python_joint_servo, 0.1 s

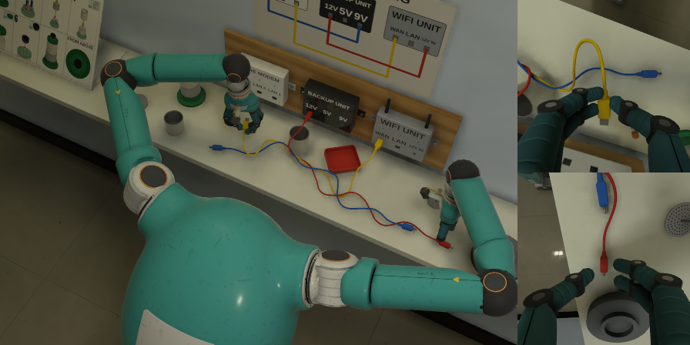R joints 82 106 -51 116 101 -87 35, 426 -407 66, 0 -5 -100, 100 0 0, 23, tips 0 -20 145, 12 19 146, -12 20 146. L joints 108 76 -60 119 100 -93 -5, 459 184 104, 6 -6 -100, -27 96 -7, 8, tips 0 15 144, 12 -8 146, -12 -12 146. Torso joints 367. Base. Camera -583 -409 1567, 51 27 -81, 47 -88 0
right.servo_j([1.431, 1.853, -0.895, 2.027, 1.768, -1.511, 0.607])
right.gripper.move(0.023)
right.move_thumb(0.000, -0.020, 0.145)
right.move_index(0.012, 0.019, 0.146)
right.move_middle(-0.012, 0.020, 0.146)
left.servo_j([1.878, 1.322, -1.040, 2.071, 1.753, -1.628, -0.084])
left.gripper.move(0.008)
left.move_thumb(0.000, 0.015, 0.144)
left.move_index(0.012, -0.008, 0.146)
left.move_middle(-0.012, -0.012, 0.146)
torso.move(0.367)
base.move(0.000, 0.000, 0.000)

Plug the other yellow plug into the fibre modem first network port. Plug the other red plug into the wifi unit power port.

right.move_middle(-0.012, 0.019, 0.146)
left.servo_j([1.879, 1.243, -1.042, 1.925, 1.725, -1.643, -0.313])
left.gripper.move(0.000)
left.move_thumb(0.000, -0.006, 0.134)
left.move_index(0.012, 0.009, 0.138)
left.move_middle(-0.012, 0.006, 0.138)
